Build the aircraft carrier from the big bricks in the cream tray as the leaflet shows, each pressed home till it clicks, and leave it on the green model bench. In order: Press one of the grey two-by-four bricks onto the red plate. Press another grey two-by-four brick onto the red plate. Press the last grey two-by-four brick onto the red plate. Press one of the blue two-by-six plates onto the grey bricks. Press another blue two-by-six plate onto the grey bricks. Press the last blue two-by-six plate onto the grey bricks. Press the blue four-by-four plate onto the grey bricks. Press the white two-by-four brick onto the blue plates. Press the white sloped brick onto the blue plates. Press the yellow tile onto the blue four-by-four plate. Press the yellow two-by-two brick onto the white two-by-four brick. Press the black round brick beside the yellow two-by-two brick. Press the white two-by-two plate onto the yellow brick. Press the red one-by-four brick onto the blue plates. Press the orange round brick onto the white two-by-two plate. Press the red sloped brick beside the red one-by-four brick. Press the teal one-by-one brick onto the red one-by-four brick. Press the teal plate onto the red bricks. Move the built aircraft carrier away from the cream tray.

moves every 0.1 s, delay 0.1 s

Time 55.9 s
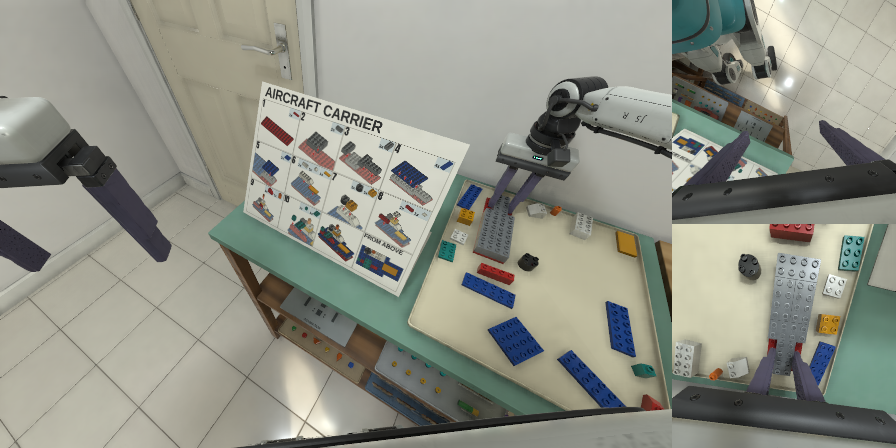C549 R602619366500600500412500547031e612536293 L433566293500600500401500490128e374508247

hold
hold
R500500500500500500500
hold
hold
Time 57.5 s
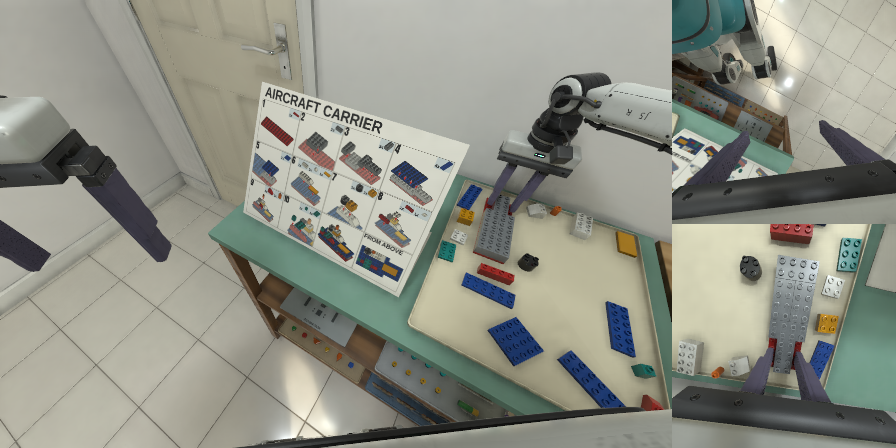C549 R602617366500600500412500547040e612535293 L433566293500600500401500490128e374508247

R481479516500508500500
R475485521500510500500
R475494522500509500500
R479504518500507500500
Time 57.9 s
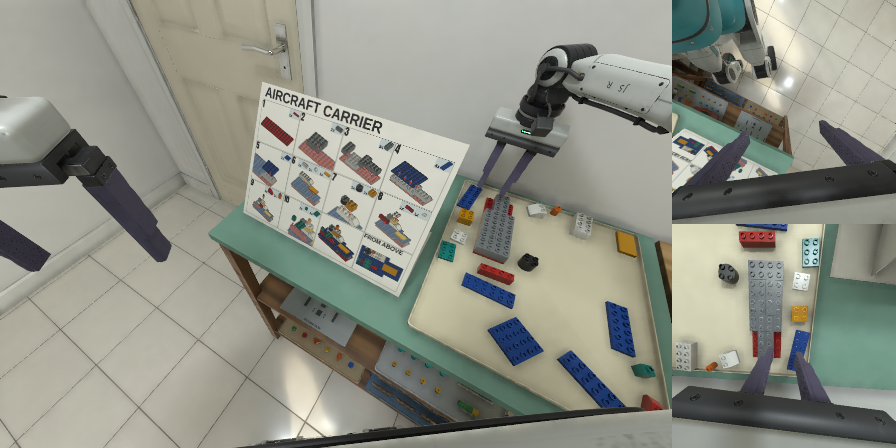C549 R592609374500600500418500557040e605533299 L433566293500600500401500490128e374508247

R486510512500505500500
R493512506
R498509503
R500505501
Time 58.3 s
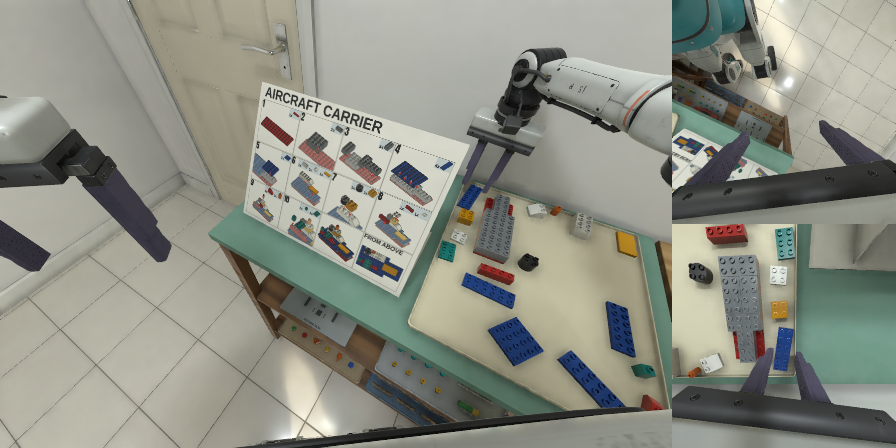C549 R587613378500600499422500562040e595536304 L433566293500600500401500490128e374508247

hold
hold
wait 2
R501504499
R501508498
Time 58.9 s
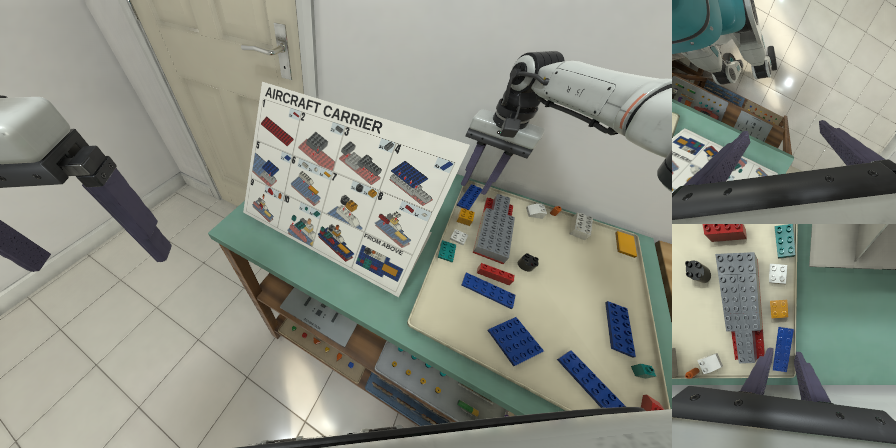C549 R587614378500600500421500562040e595536304 L433566293500600500401500490128e374508247

R501511498
R501511500
R501510500
R500509500
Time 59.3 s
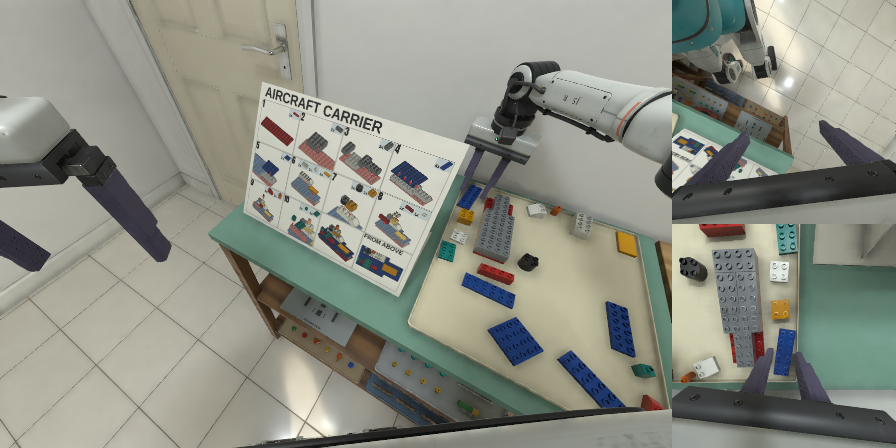C549 R588618378500600500421500562040e595538304 L433566293500600500401500490128e374508247

hold
R499502500
hold
R500500500
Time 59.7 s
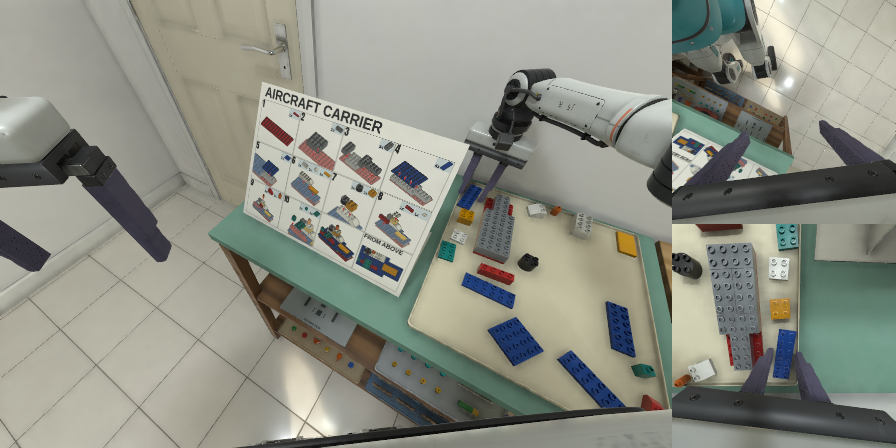C549 R588621378500600500421500562040e595539304 L433566293500600500401500490128e374508247

hold
hold
R500500500500500500474
hold
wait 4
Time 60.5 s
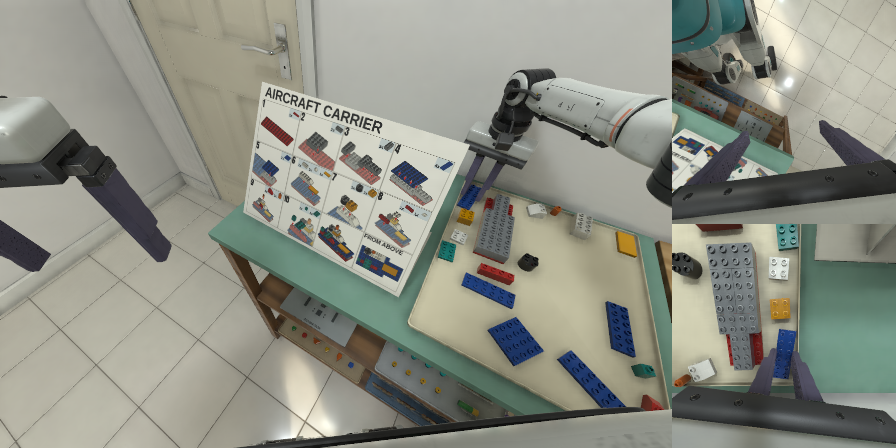C549 R588621378500600500421500562025e595539304 L433566293500600500401500490128e374508247

R500498500
R499490500
R497482498500502500500
R489477493500511500500
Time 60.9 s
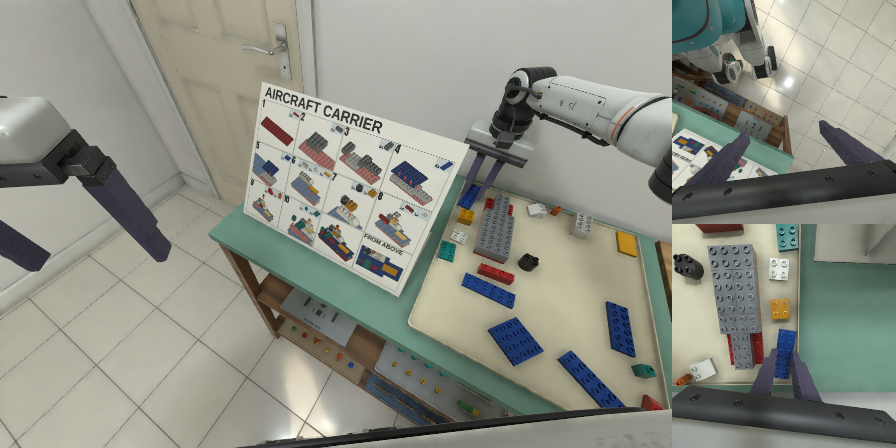C549 R588619377500600500421500562025e595538304 L433566293500600500401500490128e374508247

R481478487500520500500
R475485482500527500500
R474492480500532500500
R481495477499534501500e514490490
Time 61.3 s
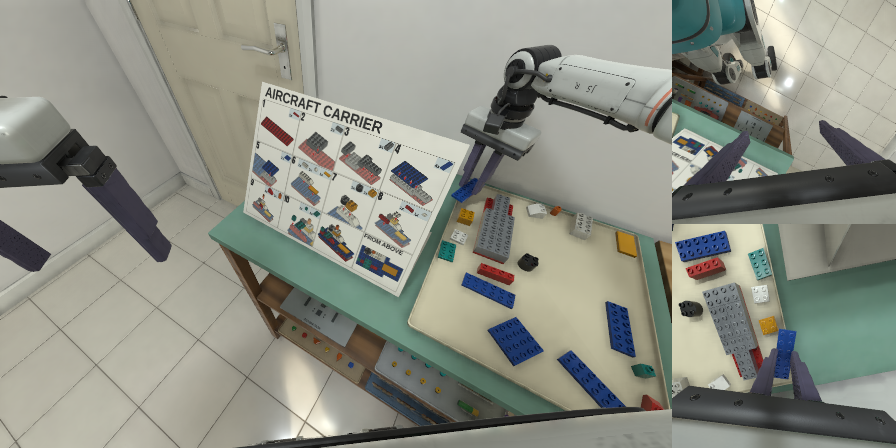C549 R580610372500600501441500581025e601532301 L433566293500600500401500490128e374508247

R492495474499534501500
R509495477500534501500
R524496482500534501500
R531498486499534501500
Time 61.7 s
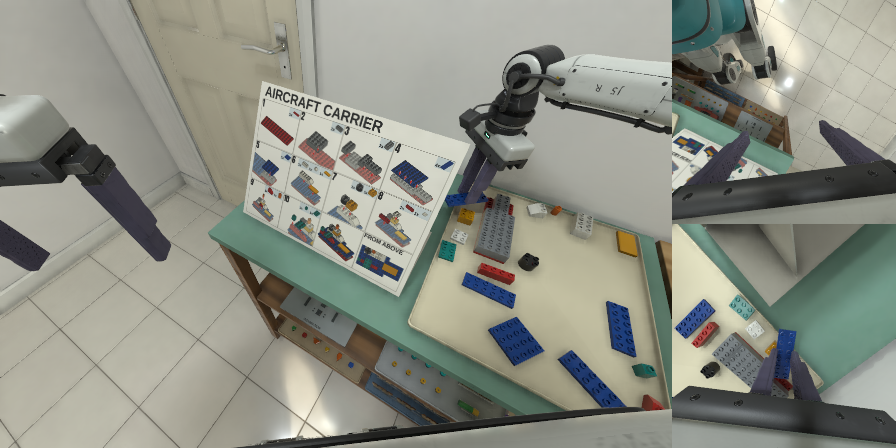C549 R577608362501600501489499599025e610528295 L433566293500600500401500490128e374507247

R532500489499533500500
R532503490499528500500
R529506491500522500500
R519510495500512499500
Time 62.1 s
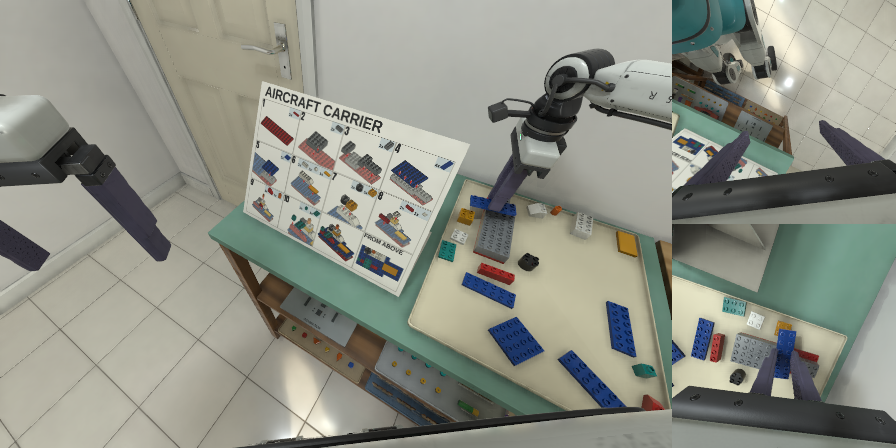C549 R591608357500600500537500593025e618529288 L433566293500600500401500490128e374507247

R507512498
R501508500
R500503500500500500500
hold
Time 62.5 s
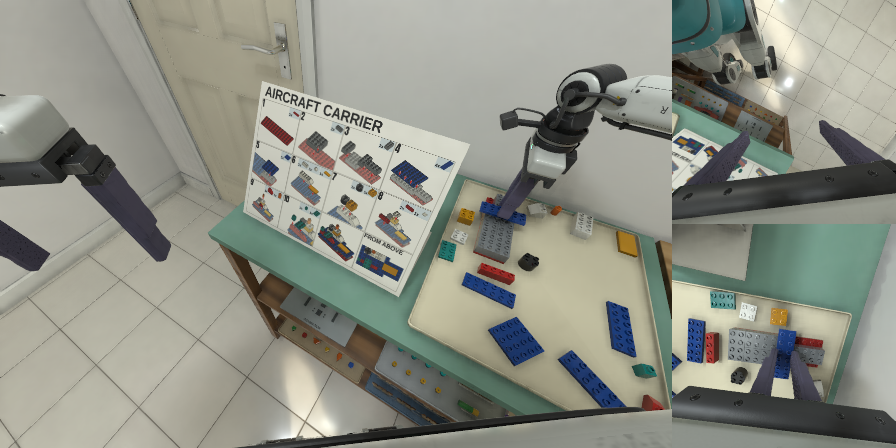C549 R596612355501600500546500589025e620530286 L433566293500600500401500490128e374507247

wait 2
R500501500
R501502500
R501503501
R500504501
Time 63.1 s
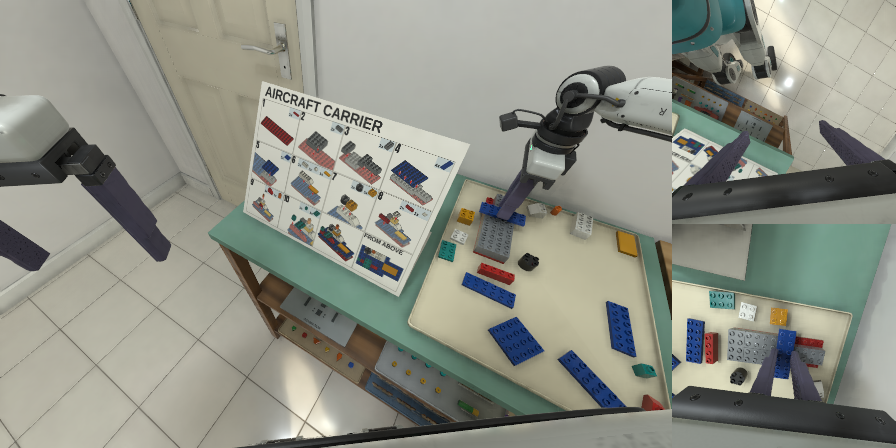C549 R596612355500600500546500589025e620531286 L433566293500600500401500490128e374507247

R499508500
R500512500
R500516500e498501502
R500519500
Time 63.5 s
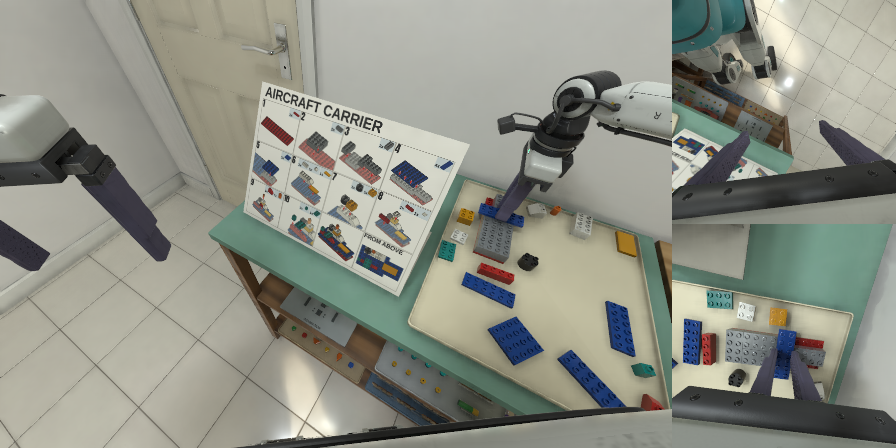C549 R596614356501600500547499589025e620531287 L433566293500600501401500490128e374508247

R500517499
R501514499
R501508499
R500502499
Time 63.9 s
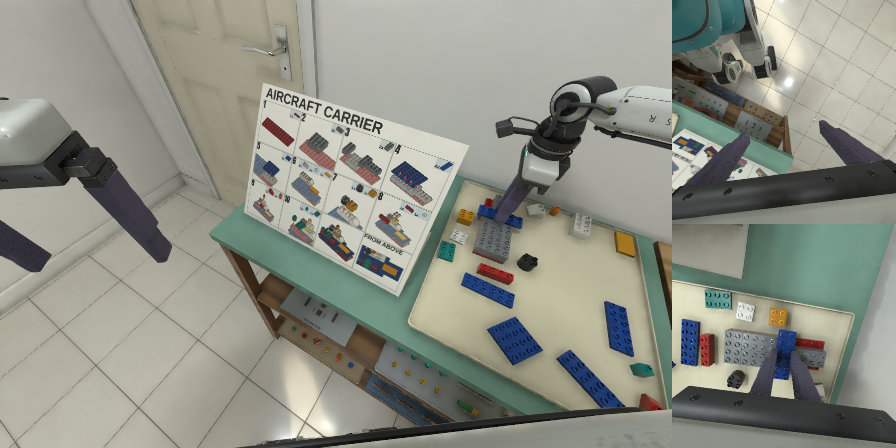C549 R596615356501600500547499589025e619531287 L433567293500600501401500490128e374508247

R500500500
hold
hold
hold
hold
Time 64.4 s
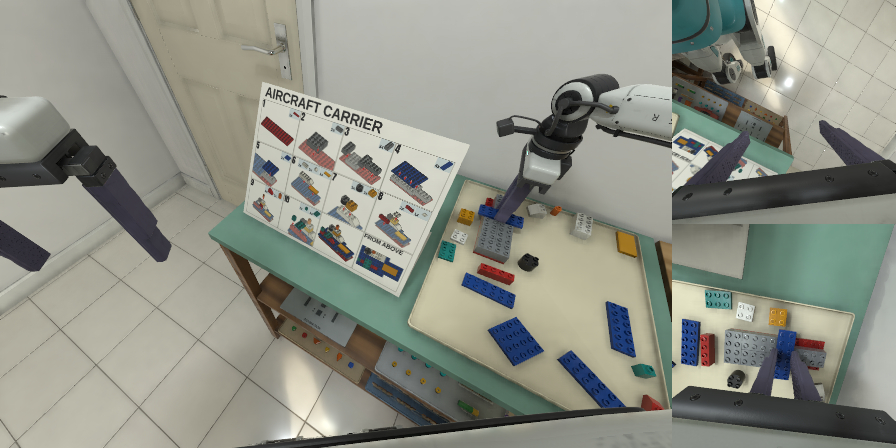C549 R596615356500600500547500589025e619531286 L433566293500600500401500490128e374508247

R500500500500500500540
R500500499500500500540
R500500500500500500540
R500500500500500500540
R500500500500500500540
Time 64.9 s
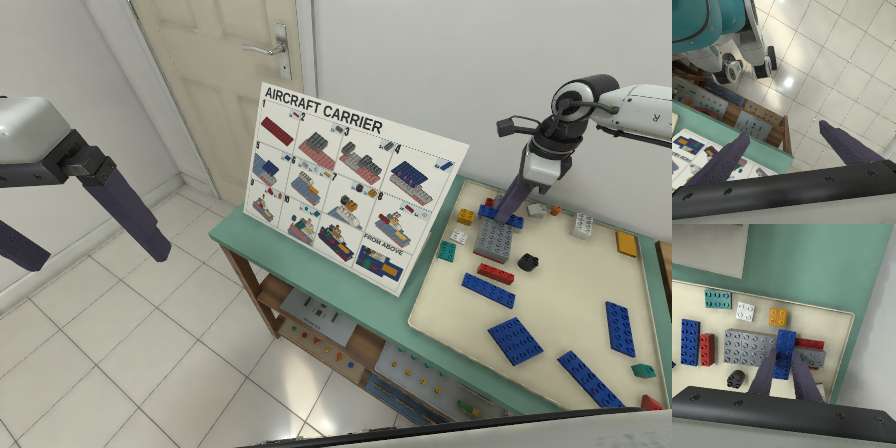C549 R596615356501600501547499588028e619531286 L433566293500600500401500490128e374508247

R500501500500500500540
R500500500500500500540
R500500500
hold
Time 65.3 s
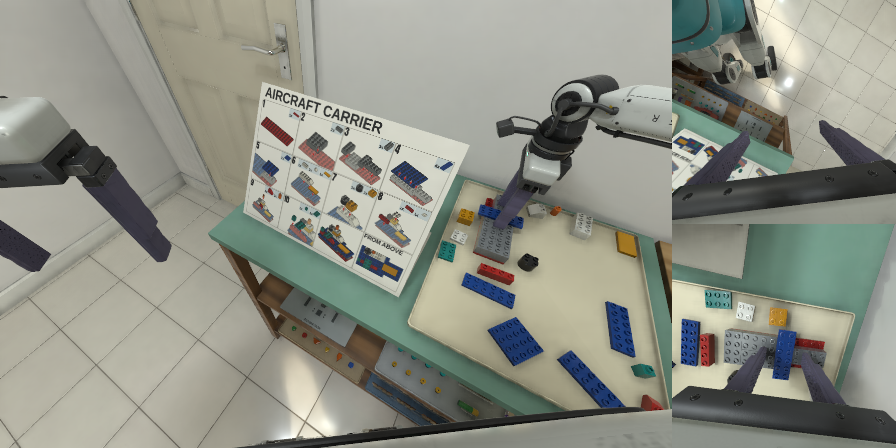C549 R596615356501600500547499588068e619531286 L433566293500600500401500490128e374508247

hold
hold
hold
R501496499
R502489497
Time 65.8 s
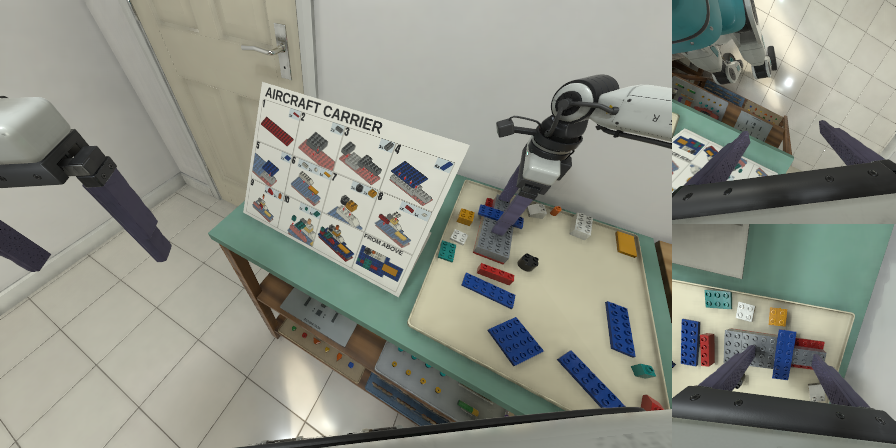C549 R596615356501600500547499588105e619531286 L433566293500600500401500490128e374508247

R506486488
R512489476
R518493466
R522497459
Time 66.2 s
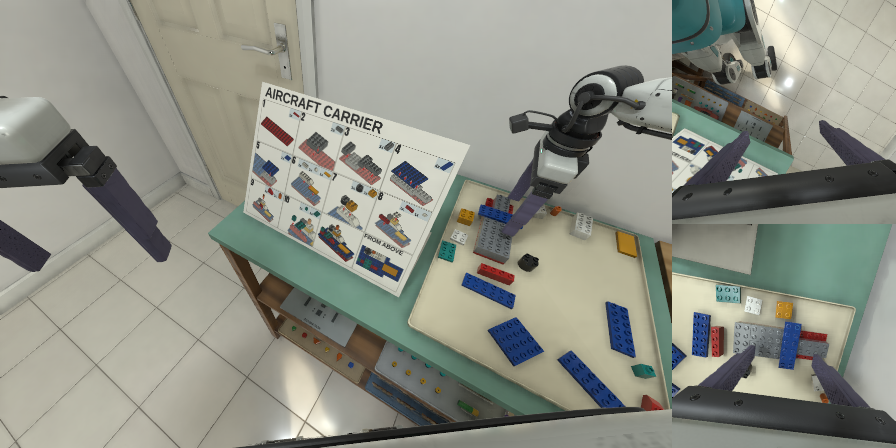C549 R599610350501600501547499589105e624529280 L433566293500600500401500490128e374508247

R523499456
R523501456
R523501457
R523501456
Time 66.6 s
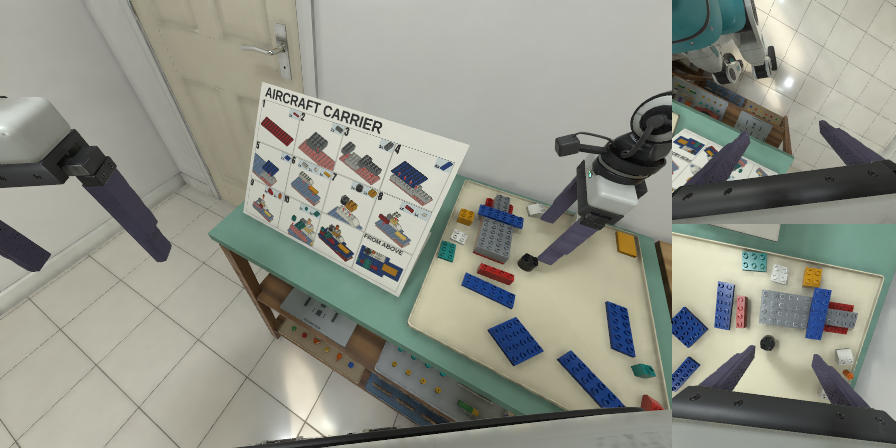C549 R609610332501600501547499588105e635532261 L433566293500600500401500490128e374508247

R523501456
R523502456499499501500
R523503457e502513453
R521502460e499514457
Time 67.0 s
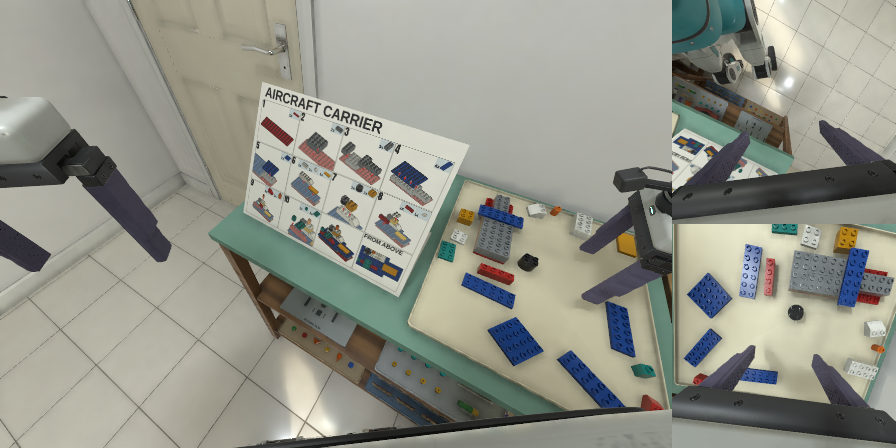C549 R620610312500600501546499589105e640537239 L433566293500600500401500490128e374508247

R518503465e496513464
R515505472
R510507480
R506509488499500499500
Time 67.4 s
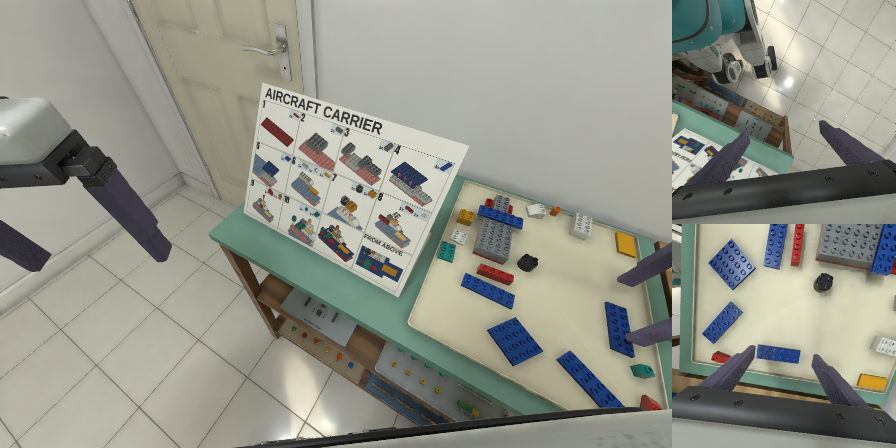C549 R628612297499600501546499589105e639543222 L433567293500600500401500490128e374508247

R503507496
R501504499
hold
R500500500
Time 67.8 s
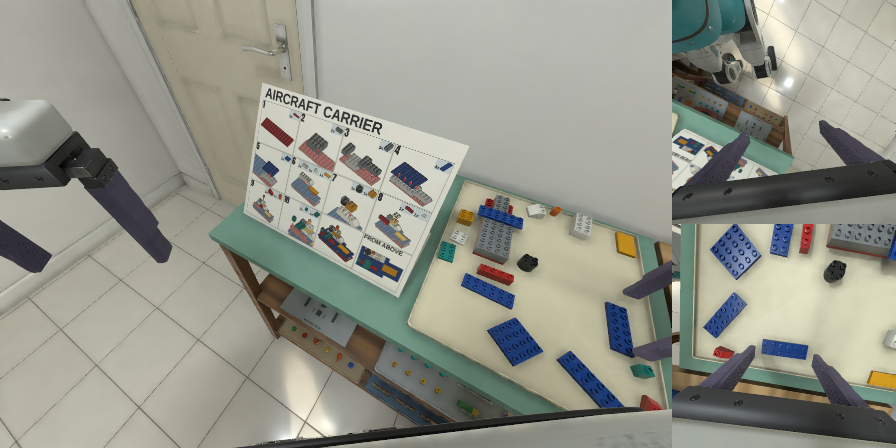C549 R630615294500600500546500589105e638543219 L433567293500600500401500490128e374508247

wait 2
R500504502
R499508503
R499513502
R500517500
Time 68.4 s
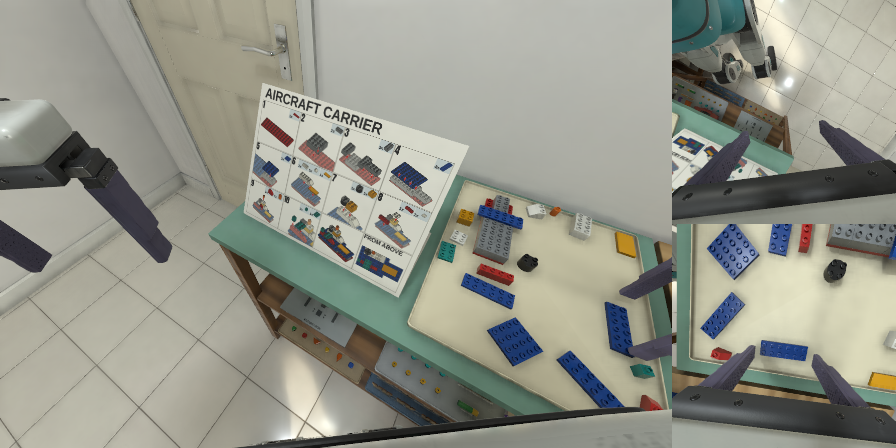C549 R630617294500600500546500589105e638543220 L433567293500600500401500490128e374508247

R500515500
R500510500
hold
R500501500
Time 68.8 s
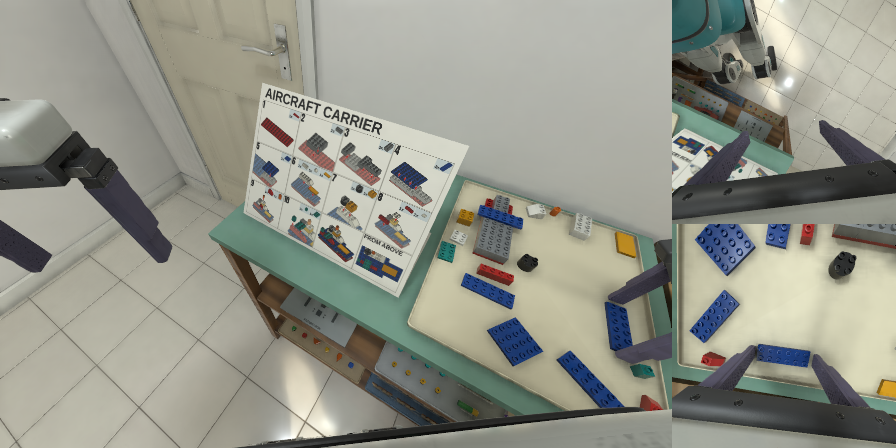C549 R630623294500600500546500589105e638542221 L433567293500600500401500490128e374508247

hold
hold
hold
R500500500500500500479
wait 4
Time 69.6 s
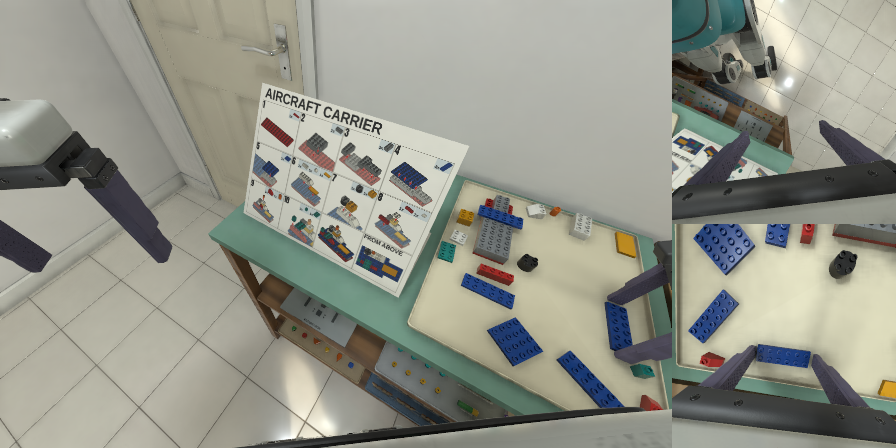C549 R630623294500600500546500589095e638542221 L433567293500600500401500490128e374508247

hold
R499495501
R498487503e500503501
R493482510500506500500e501503509
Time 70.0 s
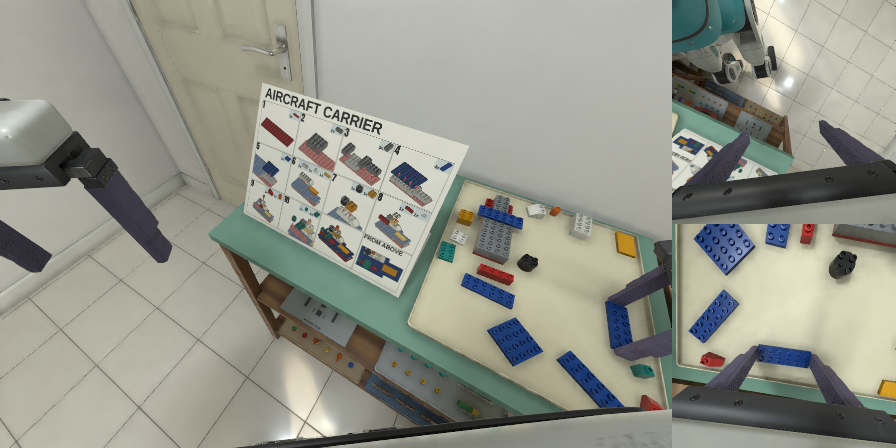C549 R629622295500600500546500589095e638542221 L433567293500600500401500490128e374508247

R484482522500515500500
R478486531499524500500
R477491535500530500500
R477494535501532500500
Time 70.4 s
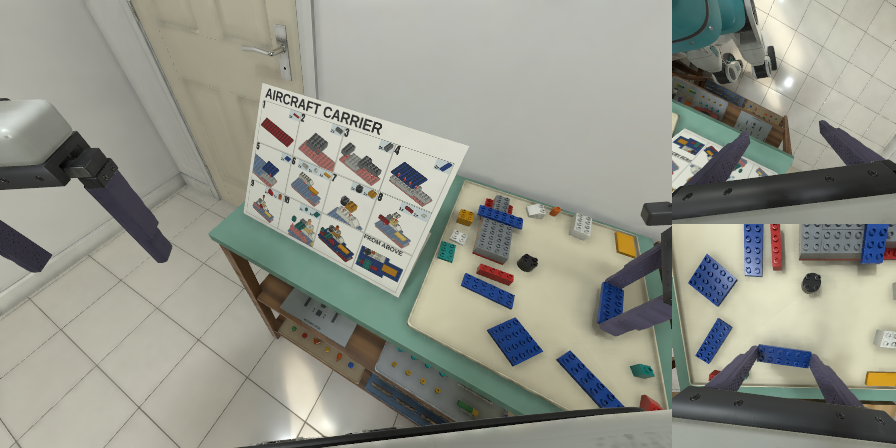C549 R623615303500600499564500577095e640540231 L433567293500600500401500490128e374508247

R476495535501533501500
R475495535501533501500
R475496535500533500500
R476496535500534500500
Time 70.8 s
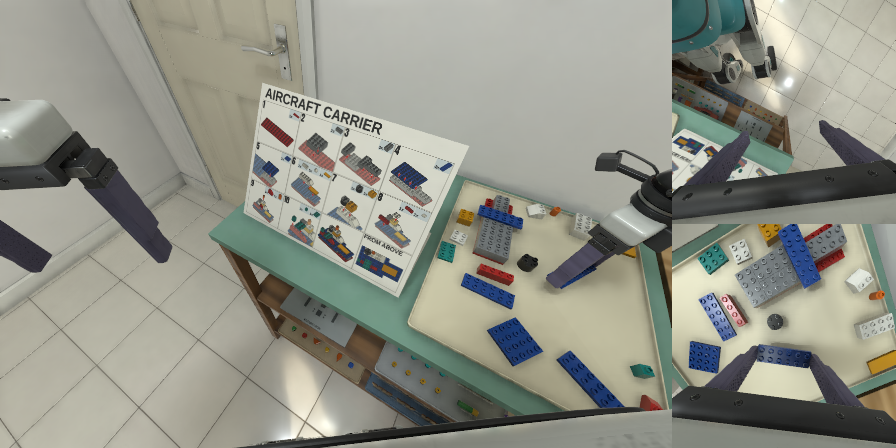C549 R612612319500600500593500537095e638535249 L433567293500600500401500490128e374508247

R476496535501534500500
R476496535501533500500
R476497535501533500500
R478499533501529500500
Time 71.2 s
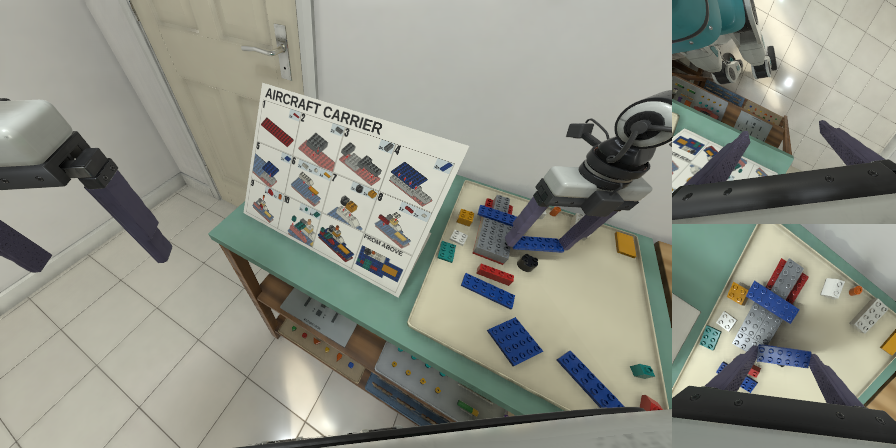C549 R601611334500600499599500486095e632531267 L433567293500600500401500490128e374508247

R480502530501521500500e480495532
R485507522500512500500e484497523
R492510512501505500500e491499512
R497509504501501500500e497501504
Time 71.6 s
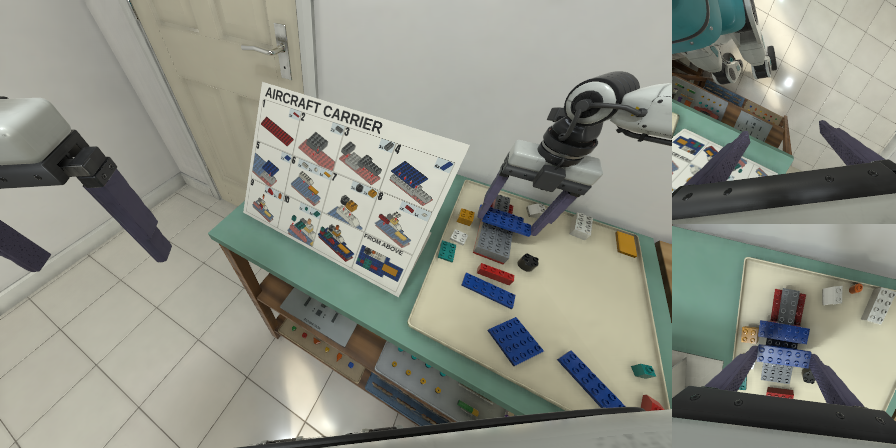C549 R593611347500600499589500455095e624528281 L433566293500600500401500490128e374508247

R500504500
R500501500
hold
hold
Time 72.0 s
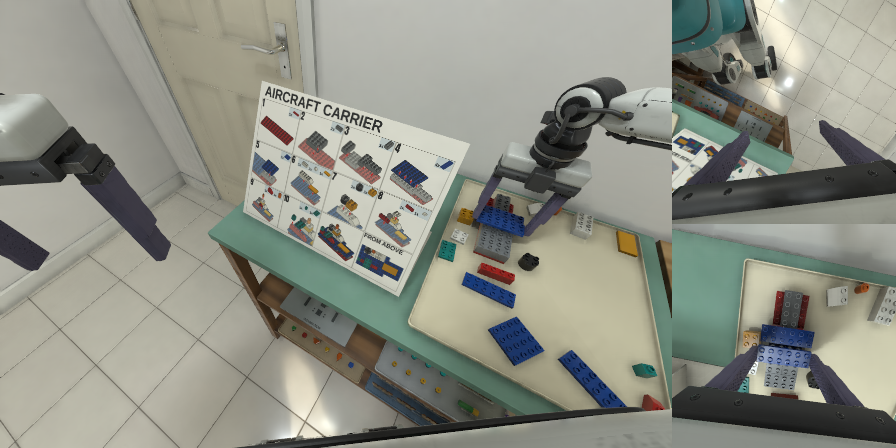C549 R592613348500600500589500454095e623528282 L433566293500600500401500490128e374507247

hold
R501502502
R502503503
R502502502
R501502501
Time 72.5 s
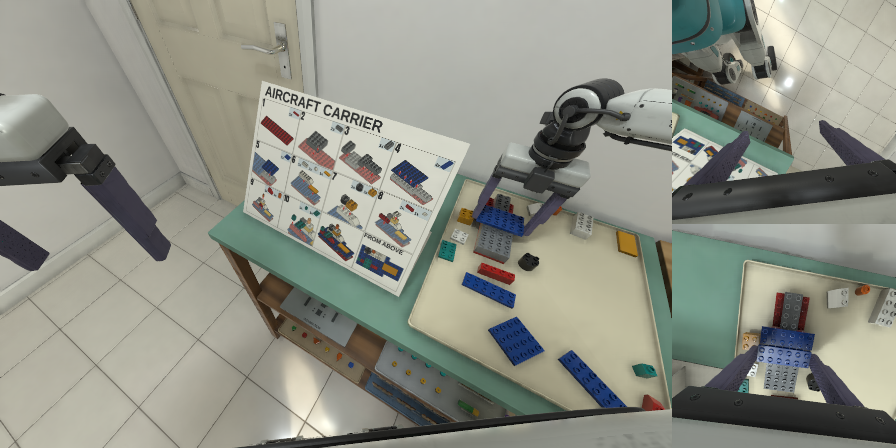C549 R592614349500600500589500454095e623529282 L433566293500600500401500490128e374507247

hold
R500503500
R500508500
R500512500
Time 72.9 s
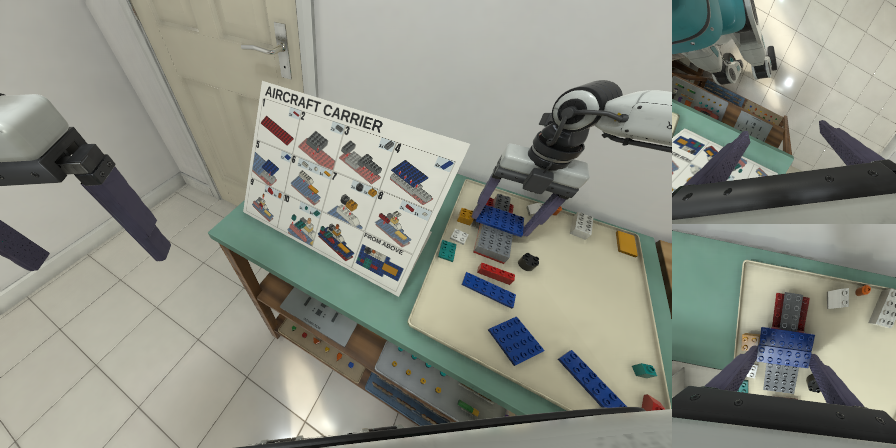C549 R592615349500600500589500454095e622529283 L433566293500600500401500490128e374507247

R500517500
R501521500
R501522500
R501520500
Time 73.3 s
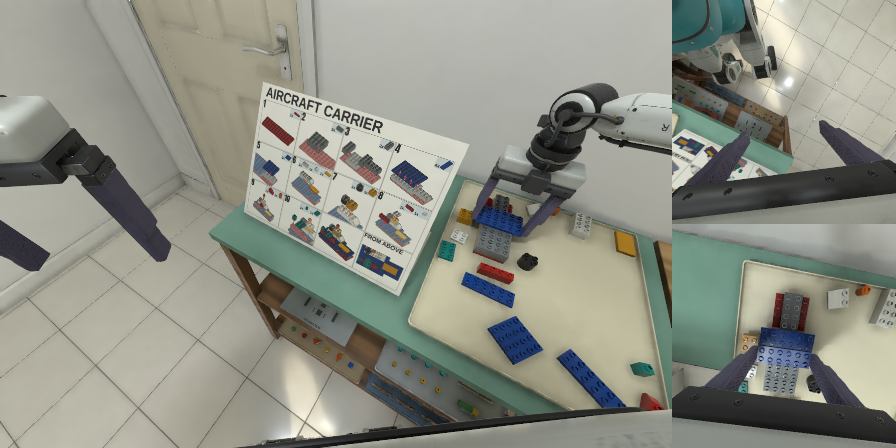C549 R593616350501600501589499454095e623529284 L433566294500600501401500490128e375508248

R501512500
R501505500
R500504500
hold
